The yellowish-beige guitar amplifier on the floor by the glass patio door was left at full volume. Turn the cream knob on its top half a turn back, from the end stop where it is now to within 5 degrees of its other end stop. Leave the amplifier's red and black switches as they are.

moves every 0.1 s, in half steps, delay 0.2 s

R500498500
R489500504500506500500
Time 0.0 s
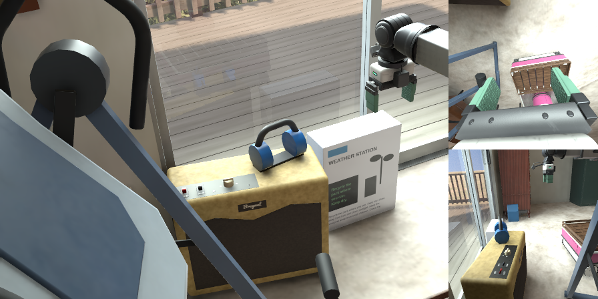C532 R588675563500600500593500536094e599627540

R473502509500514500500
R451506519500522500500
R431508524500530500500
R415510530500536500500
R402512533500538500500
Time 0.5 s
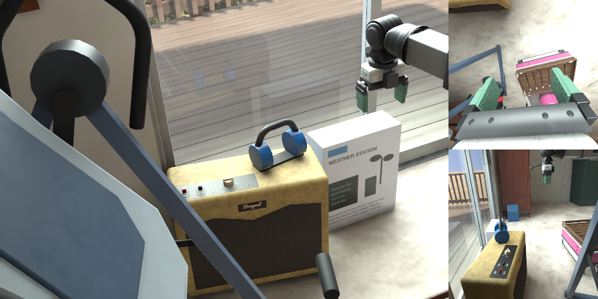C532 R581676565500600500597500525094e594628542

R396514536500538500500
R393516537499536502500
R396520536501536503500
R397522535502538501500
R399524535500538500500
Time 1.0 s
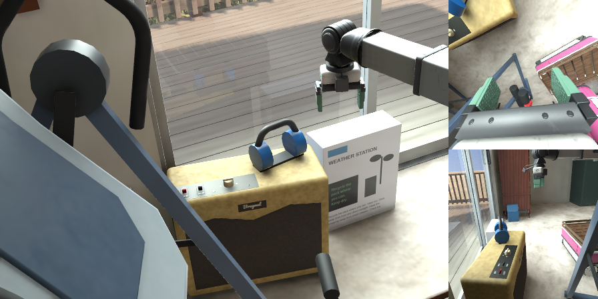C532 R556680574500600500600500492094e571631552

R398524537500536500500
R399526535499536502500
R397528535499538502500
R401534534500538500500
R401538534500536500488
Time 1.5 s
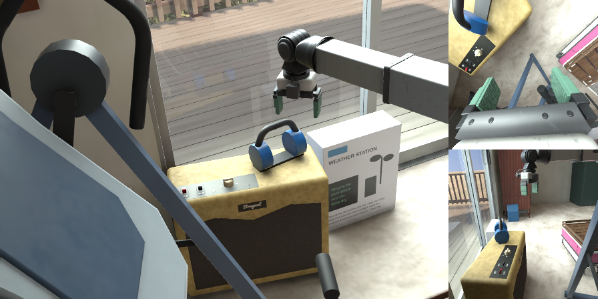C532 R529687582500600500592500460094e546637561

R404542534502536501500
R404544534501538503477
R406550530500538500500
R411556533500536500488
R415564530500536500500
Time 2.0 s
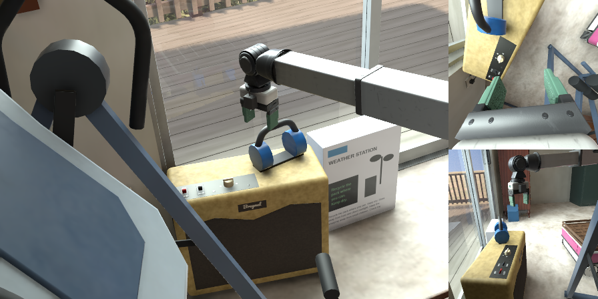C532 R504698591500600500573500432071e522646571

R420570528501536503488
R431580524501538503500
R440586522500538500500
R453588515500538500500
R466584510500536500500
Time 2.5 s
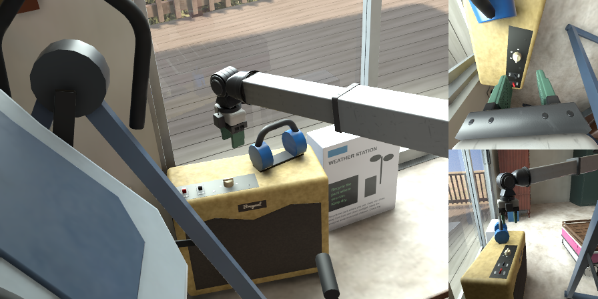C532 R484716598500600500547500412047e501662579

R481570507499534502500
R491556505499530502500
R496536503502522501500
R500524500502512501500
R500512500500506500500
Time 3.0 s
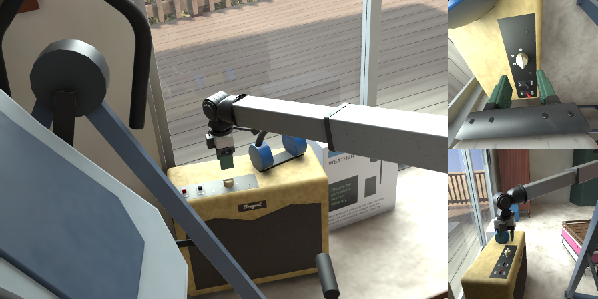C532 R477735600500600500519500402047e493681582

hold
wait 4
R502496501
hold
R502496501
hold
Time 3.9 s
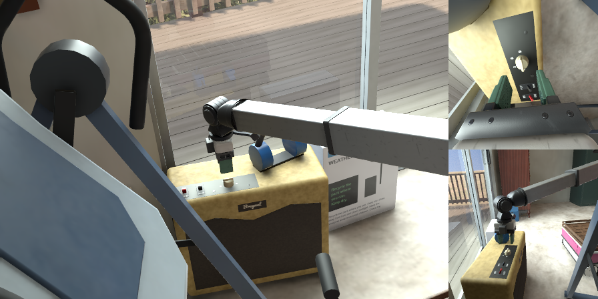C532 R477737600500600500515500401047e493684582

hold
R502500501
R502514501
R503530504
R503544504
R503550504
R503550504
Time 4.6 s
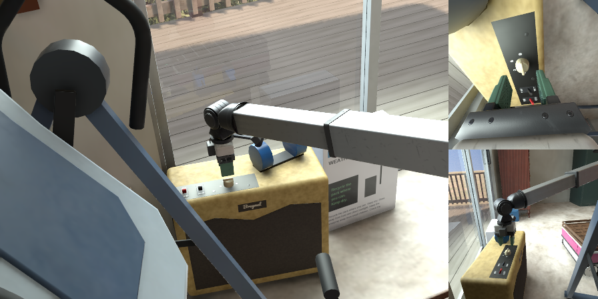C532 R477742601500600500515500401047e493687582

R501542503
R502528501
R501518498
hold
R500502500
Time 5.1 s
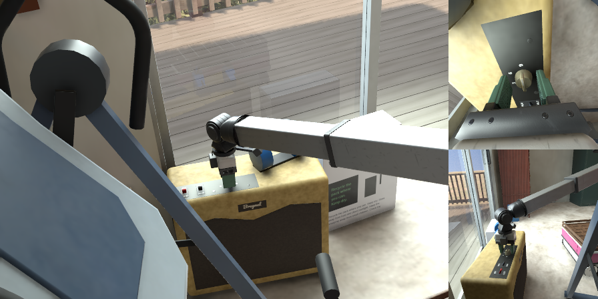C532 R478753601500600500515500401047e493698583

R502498501500500500477
hold
hold
hold
hold
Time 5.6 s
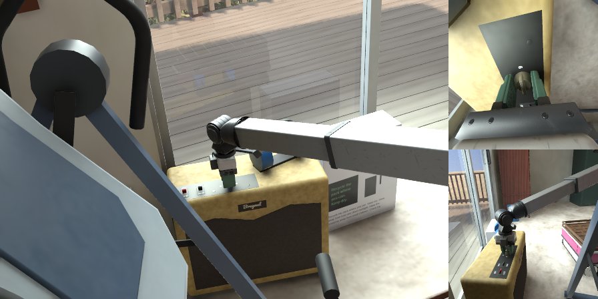C532 R478753601500600500515500401030e493699583

hold
R500498500500474500500
R500498500500448500500
R500498500500420500500
R500498500500404500500
R500498500500392500500
R500498500500386500500
R500498500498382499500
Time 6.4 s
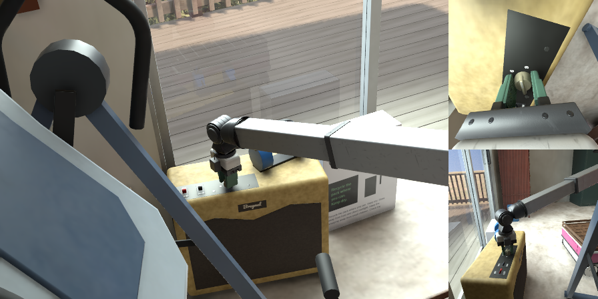C532 R478753601500600500561500420030e494699583

R500498500498382499500
R502498501498384499500
R502498501500384500500
R502498501500382500500
R502498501500382500500
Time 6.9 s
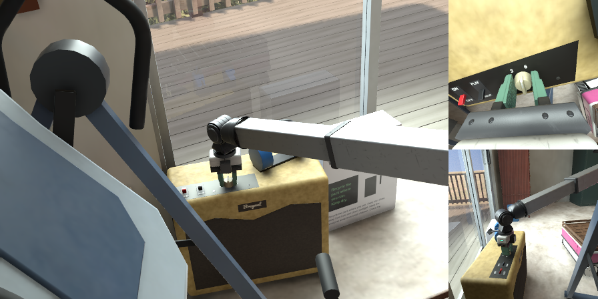C532 R478753601500600500600500510030e494699583

R502498501500384500500
R502498501501388498500
R502498501501398498500
R502498501501410498500
R502498501500428500500
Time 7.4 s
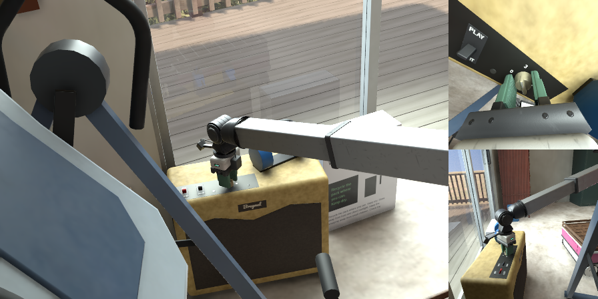C532 R477753601499600500544500590030e494699583

R502498501500448500500
R502498501500468500500
R502498501500482500500
hold
hold
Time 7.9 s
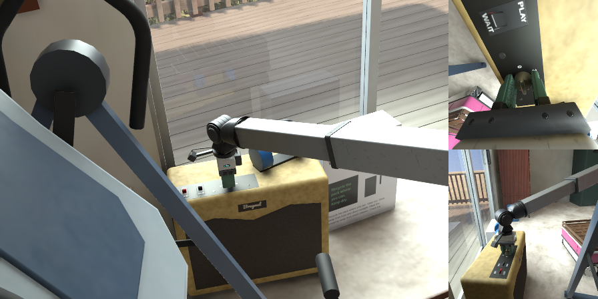C532 R477753601500600500488500599030e494699583

hold
R502498501500500500522
hold
hold
hold
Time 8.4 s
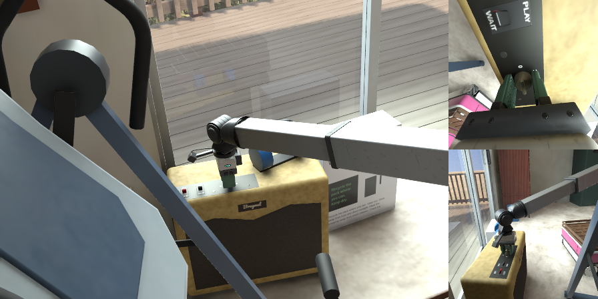C532 R478753601500600500485500599047e494699583

R500486500500500500519
R500468500
R500442500500500500523
R500416500
R500400500
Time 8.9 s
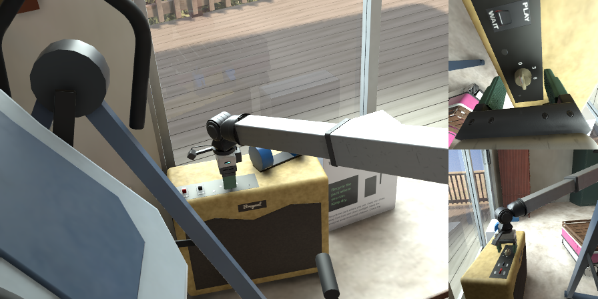C532 R478750601500600500485500599085e494697583

R502398501
R502412501
R502434501
R499458502
R499480502
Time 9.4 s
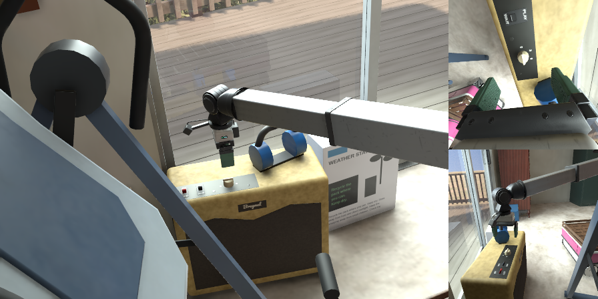C532 R478727601500600500485500599094e494676583

R500492500
hold
hold
hold
hold
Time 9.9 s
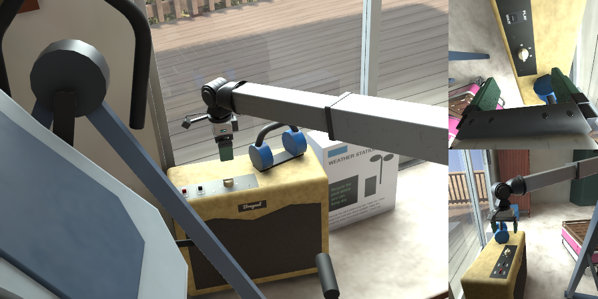C532 R478723601500600500485500599094e494671583

hold
hold
hold
hold
hold
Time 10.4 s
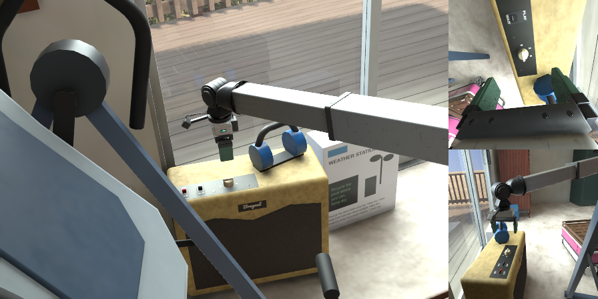C532 R478723601500600500485500599094e494671583

hold
hold
hold
hold
hold
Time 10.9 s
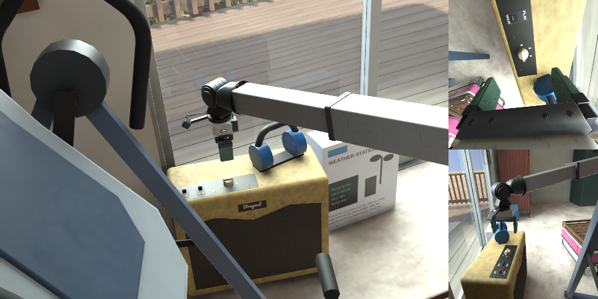C532 R478723601500600500485500599094e494671583

done
